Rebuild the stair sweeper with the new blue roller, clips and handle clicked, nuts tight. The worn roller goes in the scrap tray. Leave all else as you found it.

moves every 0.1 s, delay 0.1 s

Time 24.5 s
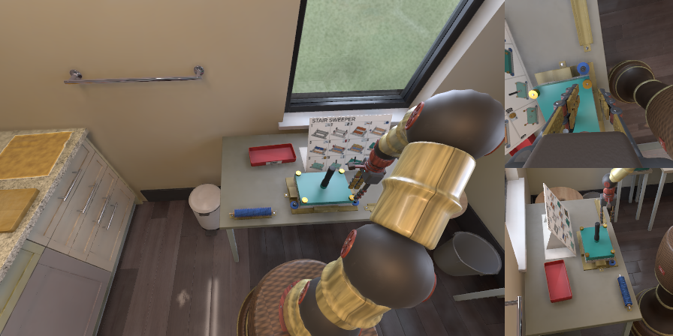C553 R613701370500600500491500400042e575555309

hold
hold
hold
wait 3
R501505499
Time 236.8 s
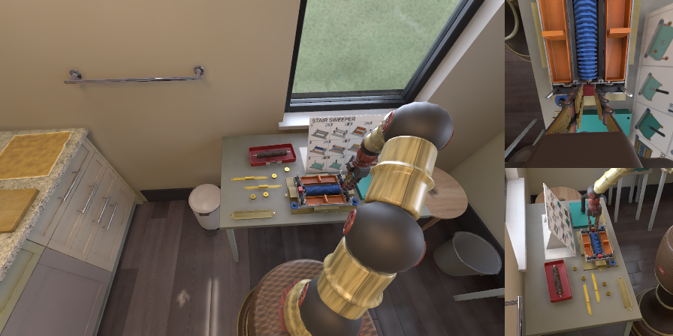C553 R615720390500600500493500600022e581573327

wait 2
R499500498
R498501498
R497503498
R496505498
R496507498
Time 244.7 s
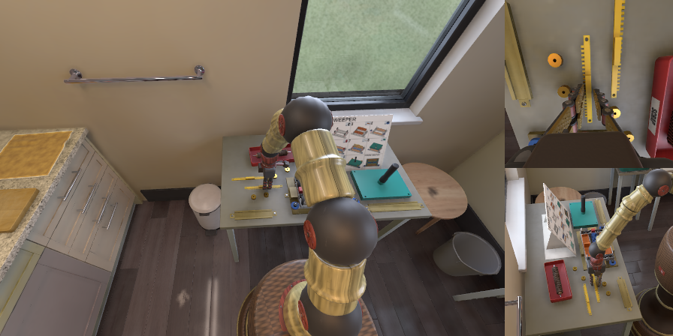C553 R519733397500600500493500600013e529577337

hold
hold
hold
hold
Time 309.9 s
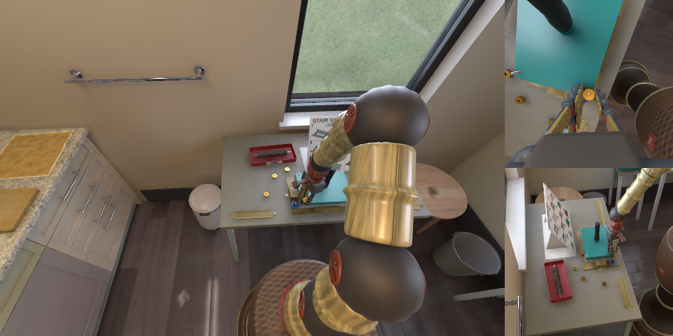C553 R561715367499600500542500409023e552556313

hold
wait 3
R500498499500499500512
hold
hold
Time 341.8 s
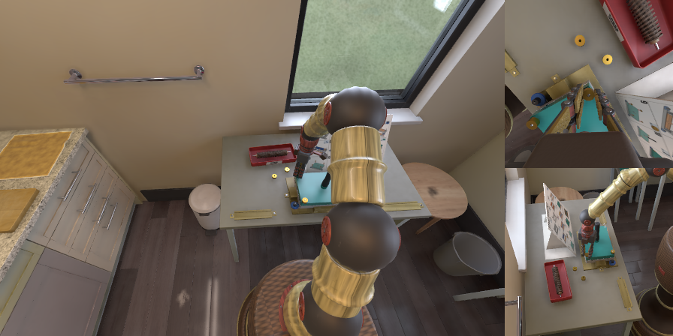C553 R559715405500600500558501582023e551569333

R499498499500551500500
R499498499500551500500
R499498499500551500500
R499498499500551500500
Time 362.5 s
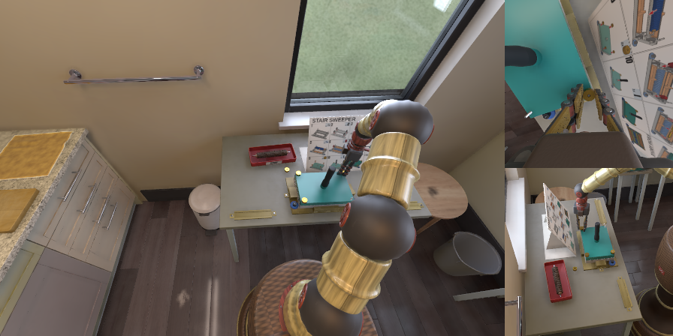C553 R613715408499600500546500589023e579577334

R499498498500555500500
R499498498500555500500
R499498498500555500500
R499498498500556500500
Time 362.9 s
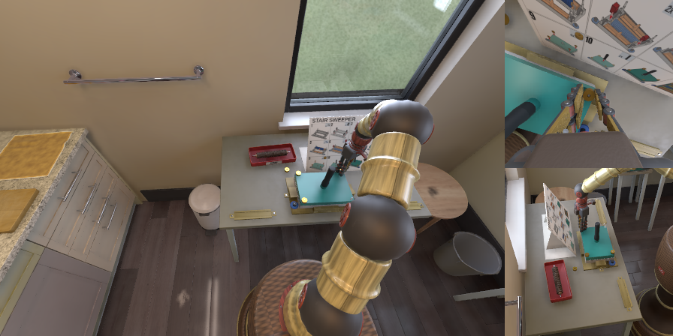C553 R613715408500600500596500527023e578577334

R499498498500556500500
R499498498500555500500
R499498498500555500500
R498498498500555500500
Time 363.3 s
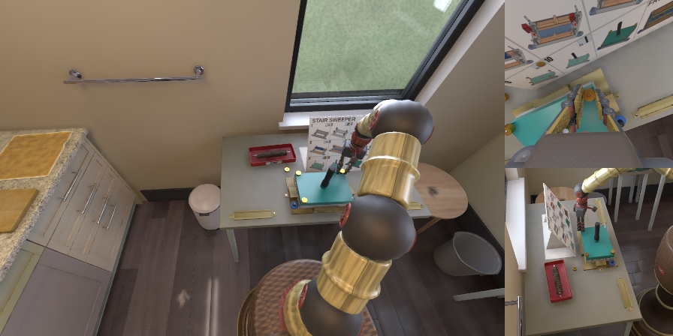C553 R613715408500600500585500447023e578577334

R498498498500556500500
R498498498500556500500
R498498498500555500500
R498498498500555500500
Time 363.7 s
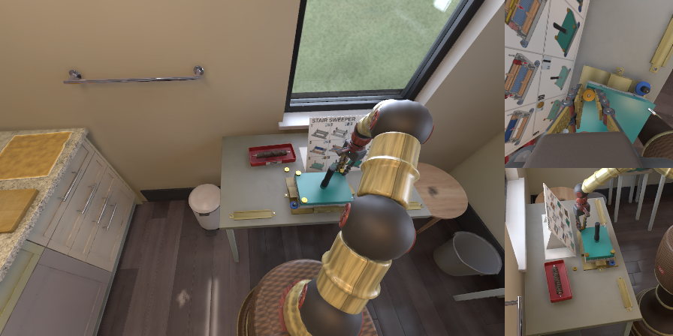C553 R613715408500600500518500402023e578577334

R498498498500555500500
R498498499500556500500
R498498499500556500500
R498498499500555500500
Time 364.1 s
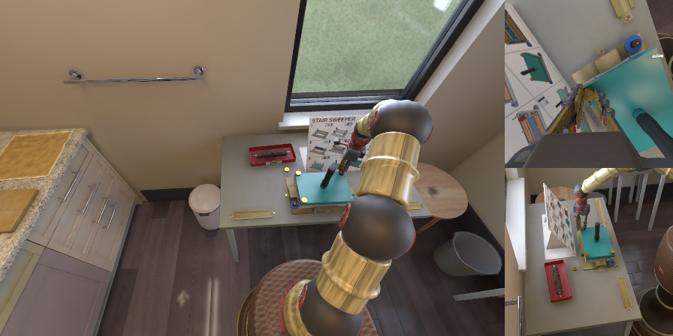C553 R613715408500600500440500420023e578577334

R498498499501555500500
R499498499501556500510
R499498499500556500500
R499498499500551500500
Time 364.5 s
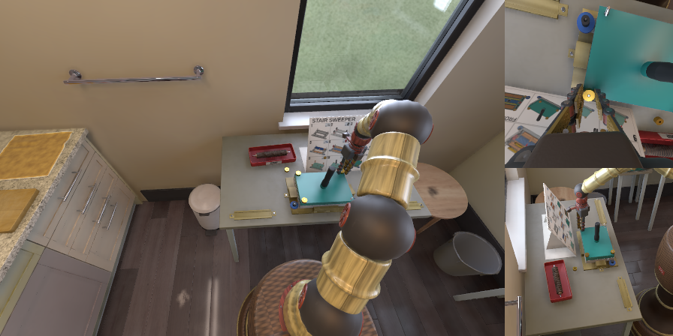C553 R613715408500600499400500491023e578578335

R499498499500532500500
R499498499500508500500
R499498499500479500500
R499498499500456500500
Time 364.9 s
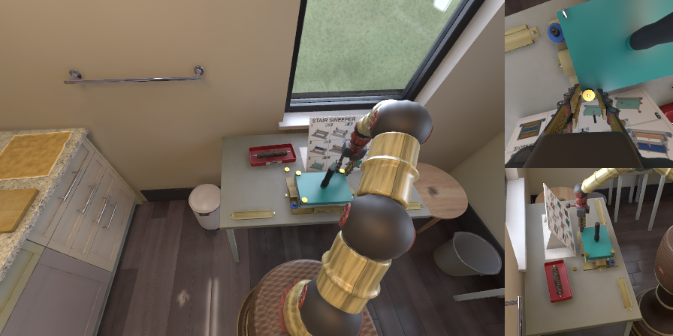C553 R613715408500600499400500505033e578578335

R500498498500446500500
R500498498501445500500
R499498499501445500500
R499497499500445500500
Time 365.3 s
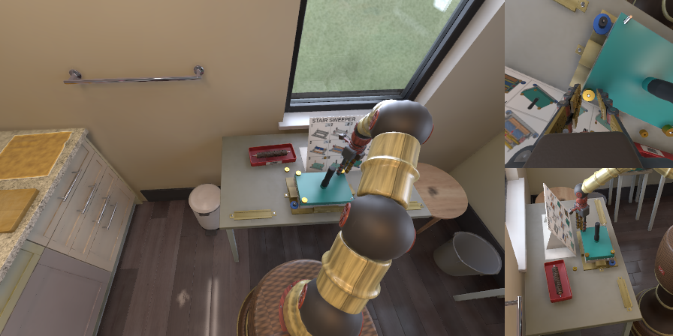C553 R613715408500600500427500431033e578577334

R499498499500444499500
R500498499500444500500
R500498498500445500500
R500498499500445500500
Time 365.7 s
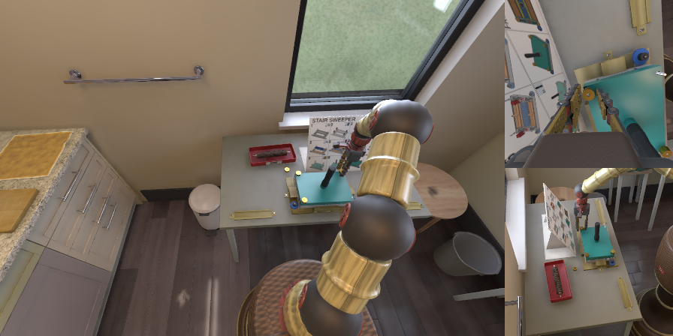C553 R613715408500600500502500400033e578577334

R499498499500445500500
R499498499500445500500
R499498499500445500500
R499498498500444500500
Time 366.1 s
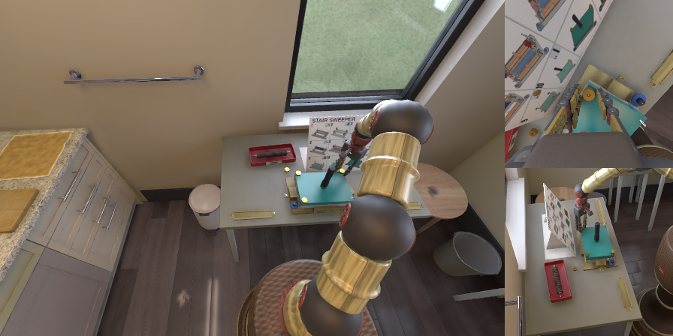C553 R613715408500600500575500433033e578577334

R500498499500444500500
R500498499500445499500
R499498499500445499500
R499498498500445500500
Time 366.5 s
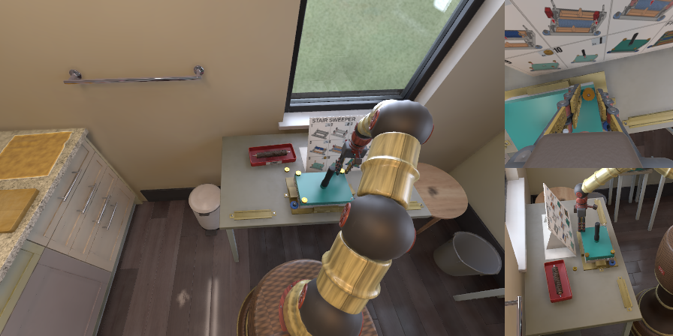C553 R613715408500600500599500510033e578577334

R499498499500445500500
R500498499500444500500
R499498499500444500500
R499498499500445500500
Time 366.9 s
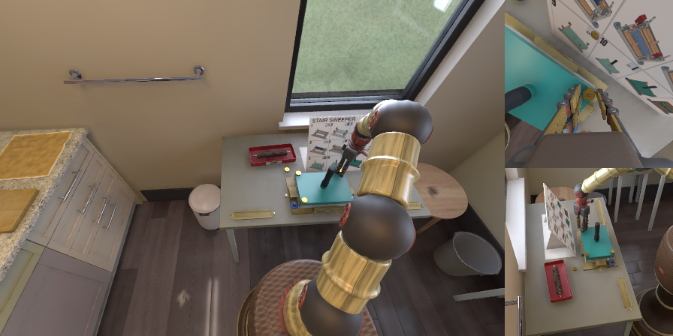C553 R613715408500600500559500581033e578578335

R499498499500445500500
R499498498500445500500
R499498498500445500500
R500498498500445500486
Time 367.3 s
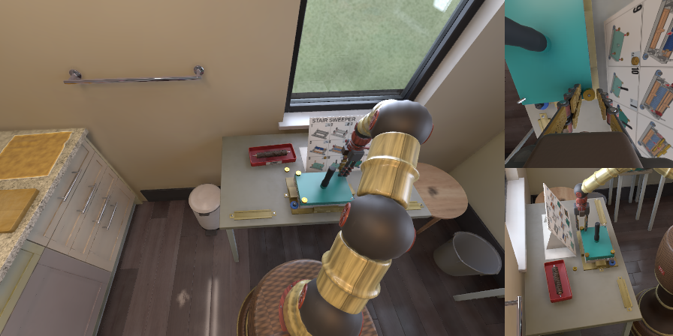C553 R613715408500600499481501598033e578578335

R500498499500444500500
R499498499500448500500
R499498499500468500500
R499498499501489500500
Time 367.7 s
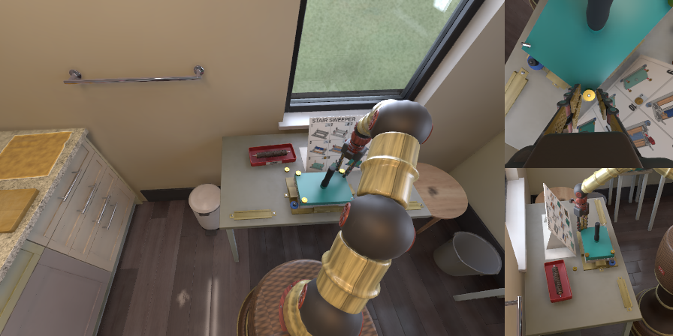C553 R613715408500600499423501564032e578578335

R500498498501498500500
R500498498
hold
hold
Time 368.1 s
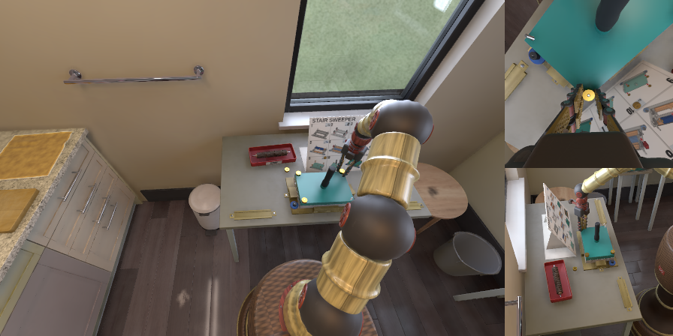C553 R613715408500600500422500562024e578577334

R499498499500523500494
R499498499500546500500
R499498498500555500500
R499498498500555500500
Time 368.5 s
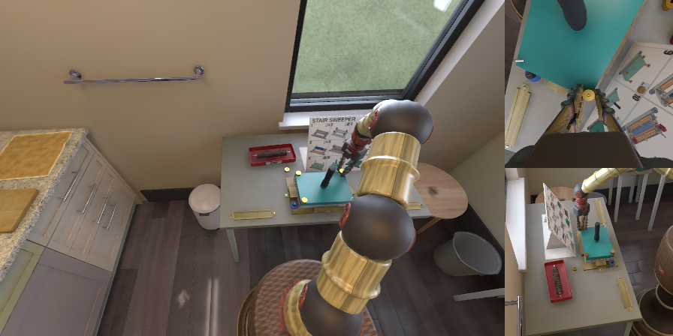C553 R613715408500600500465500594023e578577334

R499498498500555500500
R499498498500556500500
R499498498500556500500
R499498498500555501500
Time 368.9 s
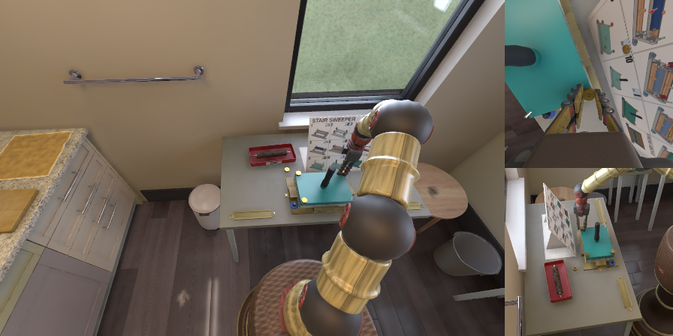C553 R613715408500600500546500589023e578577334

R499498498500555501500
R498498498500556500500
R498498499500556500500
R498498499500555500500
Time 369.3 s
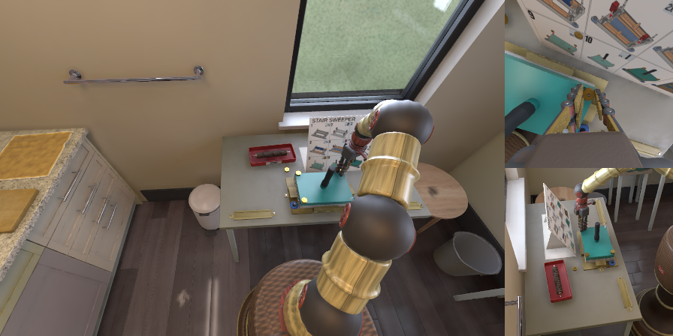C553 R613715408500600500596500526023e578577334

R498498499500555500500
R499498499500555500500
R499498499501555500500
R499498499501556500500
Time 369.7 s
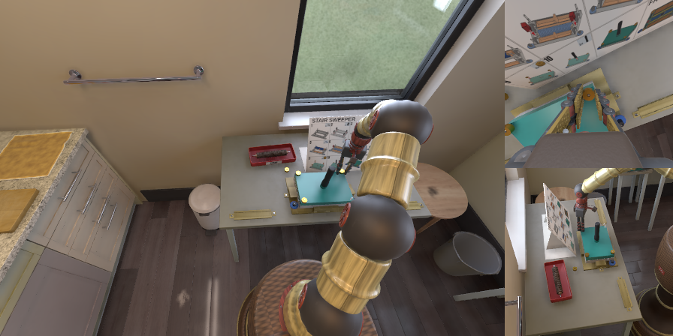C553 R613715408500600500585500447023e578577334

R499498499500556500500
R499498499500555500500
R499498499501555500500
R499498499501556500500
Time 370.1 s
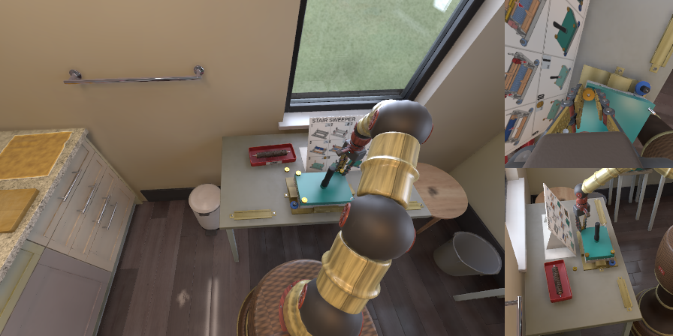C553 R613715408500600500518500402023e578577334

R499497499501556500500
R499497499501555500500
R499497499501555500500
R500497499501555500500
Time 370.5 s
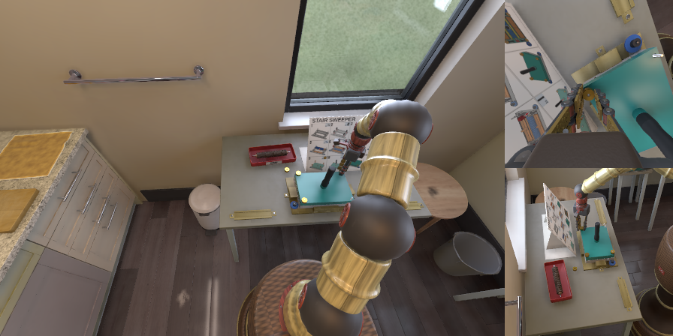C553 R613715408500600500440500420023e578577334

R500497499501556500500
R500497498500556500510
R499497498500555500500
R499497498501551500500
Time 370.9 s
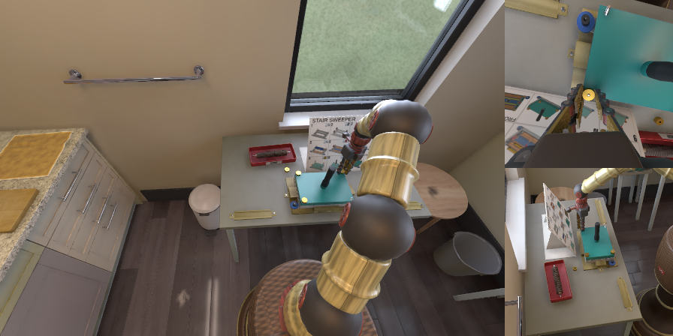C553 R613715408500600499400500490024e578578334

R499498498500533500500
R499499499500508500500
R499499500500479500500
R499498499500456500500
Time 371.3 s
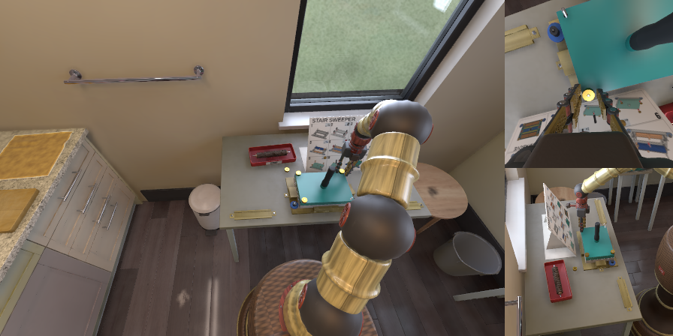C553 R613715408500600500400500506033e578578335

R500498499500446500500
R500498498500445500500
R499498498500445500500
R499498499500444500500
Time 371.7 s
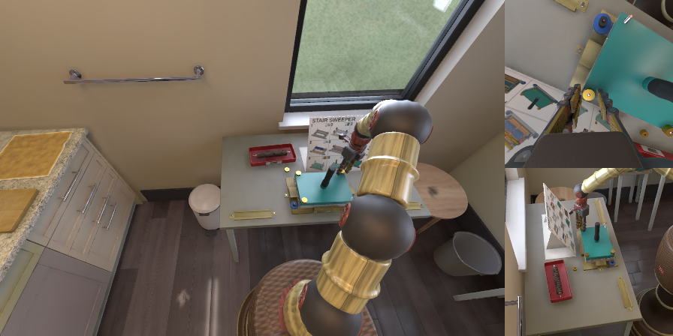C553 R613715408500600499427500431033e578578335

R499498499501444500500
R500498499501445500500
R500498498500445500500
R499498499500445499500
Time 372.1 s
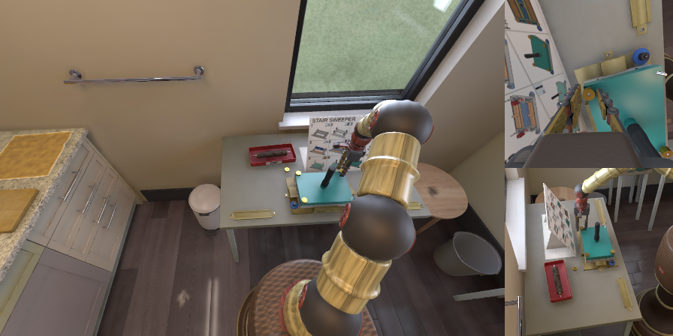C553 R613715408500600500502500400033e578577334

R499498499500445500500
R499498499500444500500
R500498499500444500500
R500498498500445500500
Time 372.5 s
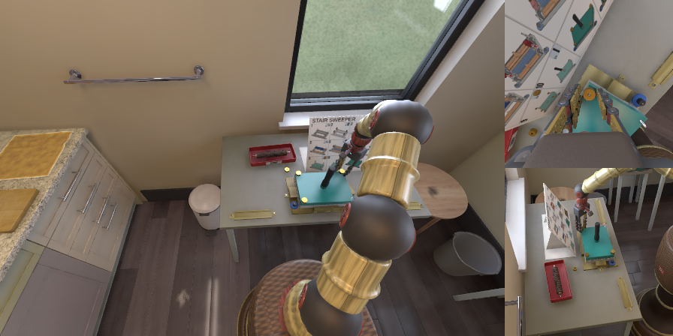C553 R613715408500600500575500434033e578577334

R500498499500445500500
R499498499500445499500
R499498499500445499500
R499498499500445500500
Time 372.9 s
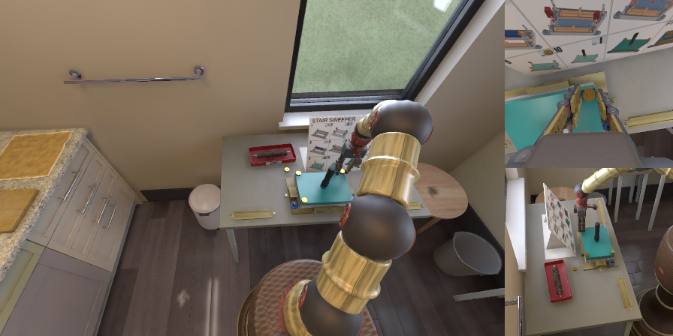C553 R613715408500600500599500510033e578577334

R499498499500444500500
R500498498500444500500
R499498498500445500500
R499498499500445500500
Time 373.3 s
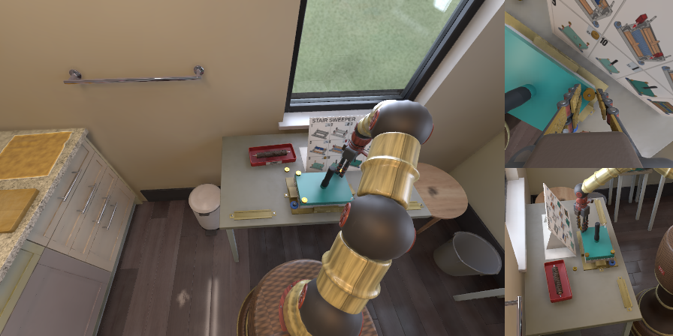C553 R613715408499600500560500580033e579578334

R499498499500445500500
R499498499500445500500
R500498499500445500500
R500498499500444500480
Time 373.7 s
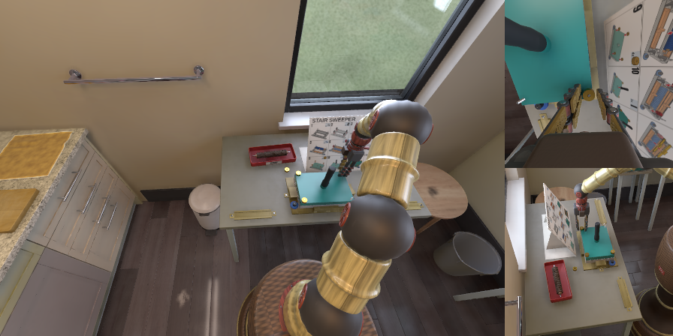C553 R613715408500600499481501598033e579578335

R499498498500444500500
R499498498500449500500
R499498498501468500500
R499498499501488500500
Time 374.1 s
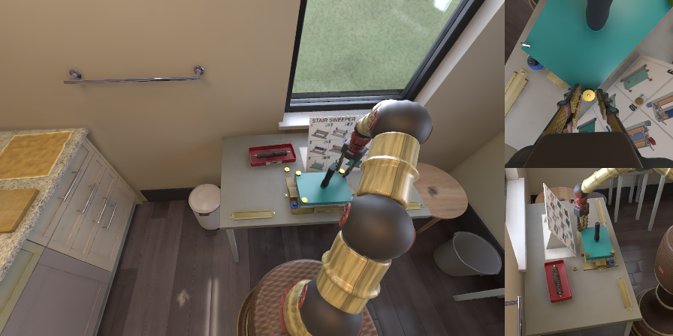C553 R613715408500600499423500564031e578578335

hold
hold
hold
hold
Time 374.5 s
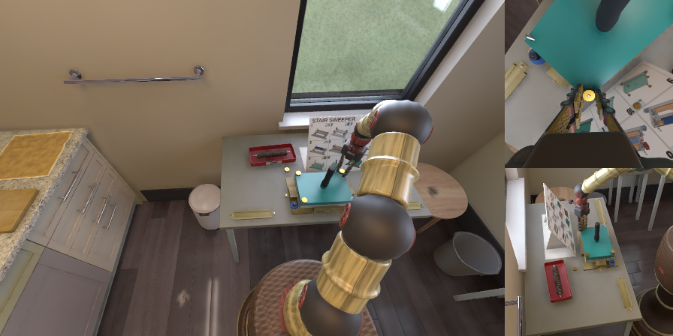C553 R613715408500600500422500562024e578578335

R499497499500521500500
R499497499500543500500
R499497499500551500500
R500497499500551500500
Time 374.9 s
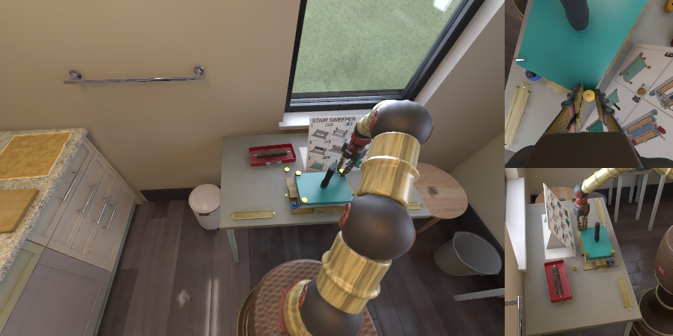C553 R612715408500600500462500592023e578578334

R500497499500551500500
R500497499500551500500
R500497499500551500500
R500497498500552500500
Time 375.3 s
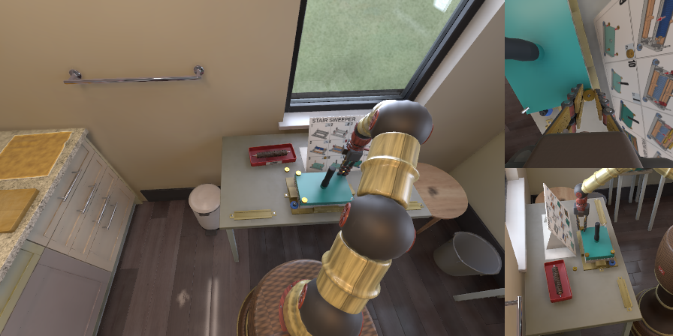C553 R613715408500600500536500593023e578578334

R499497498500552500500
R499497498500551500500
R499497498500551500500
R499497498500551500500
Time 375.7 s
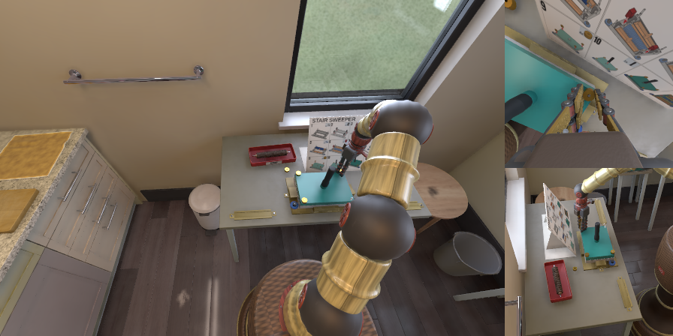C553 R613715408500600500591500542023e578578334

R499497498501551500500
R499497498501551500500
R499497498500551500500
R499497498500551500500
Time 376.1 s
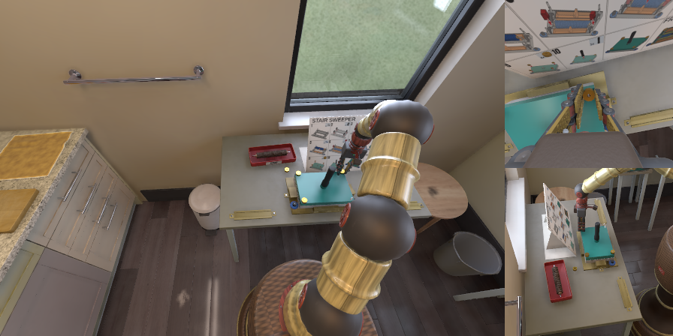C553 R613715408500600500595500468023e578577334

R498497498500552500500
R498497498500550500500
R498498498500542500500
R498498498500533500500
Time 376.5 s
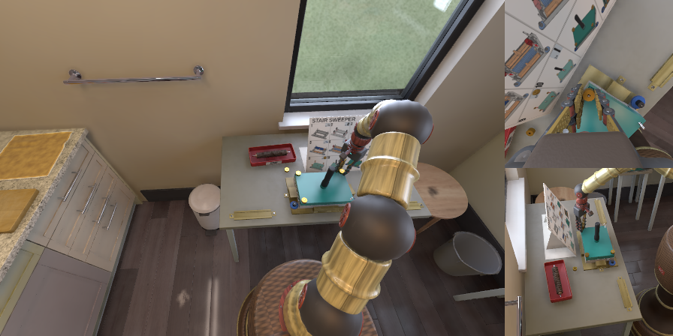C553 R613715408501600500550500414023e578577334

R498497498500529500500
R498497498500529500500
R498497498500529501500
R498498498500527501500
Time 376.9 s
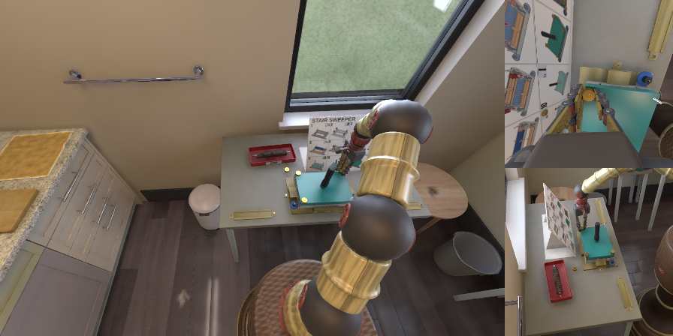C553 R613715408501600500510500400023e578577334

R498498499500521500500
R498497499500515500500
R498497499501511500500
R499497499501510500500
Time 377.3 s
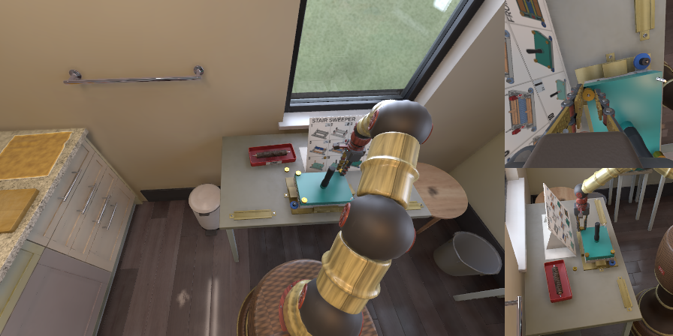C553 R613715407501600500486500401023e578577334

R499497499500510500500
R499497499500510500500
R499497499500510500500
R499497499500510500500
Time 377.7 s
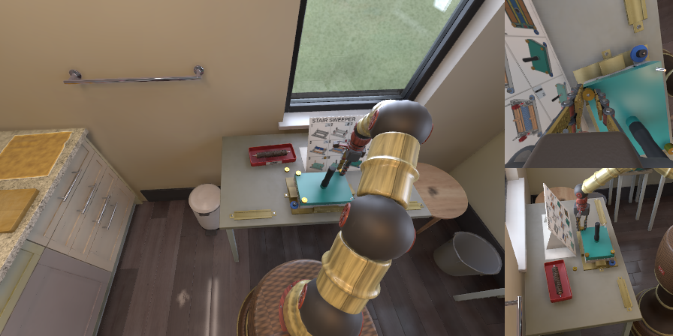C553 R613715407501600500472500404023e578577334

R499497499501510500500
R499498499501511500500
R500498499500511500500
R500498499500511500500
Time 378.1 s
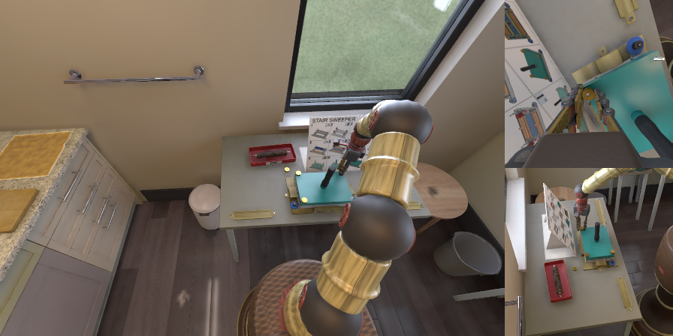C553 R613715408500600500458500409023e578578335

R500498499500518500500
R500498499500525500500
R500498499500529500500
R500498498501528500500
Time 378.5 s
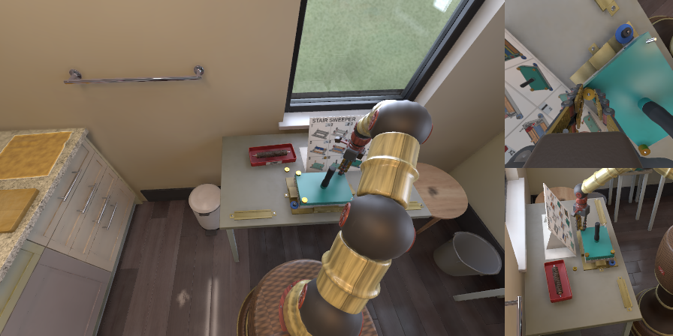C553 R613715408500600499432500427023e578578335

R499498498500497500500
hold
hold
R500498499500499500500
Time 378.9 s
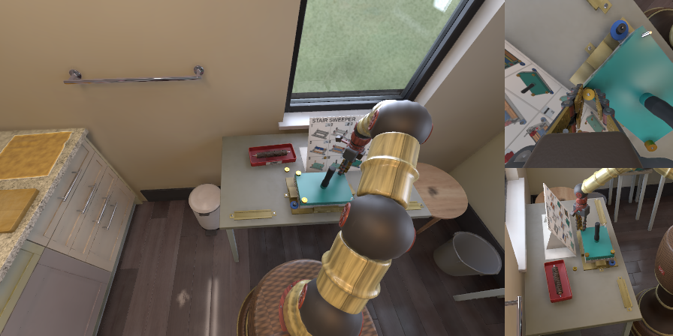C553 R613715408500600500433500426023e578578335

hold
R500498499500499500512
hold
hold
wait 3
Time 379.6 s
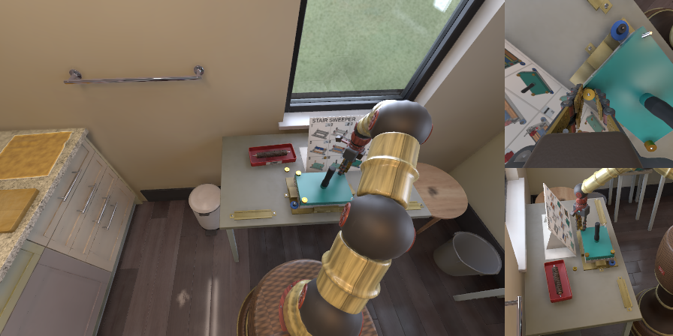C553 R613715408500600500433500426029e579578335

hold
hold
hold
hold
R499490498
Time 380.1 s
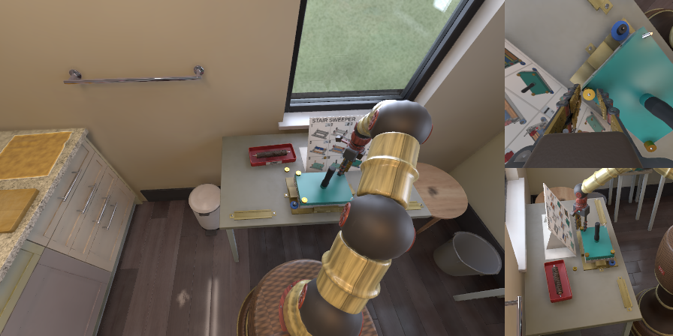C553 R613715408500600499433500425035e578578335

R497481499500499500507
R488474500501492500500
R475475499501484500500
R461483500500481499500
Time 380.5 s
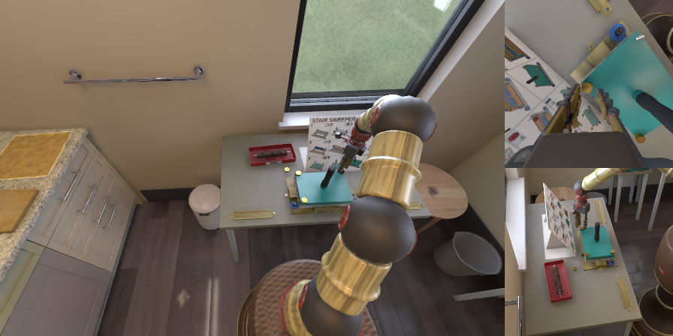C553 R607707408500600501443500418035e574572331

R452492502500480500500
R448499504499480500500
R449500506500481500500
R449501508500481501500
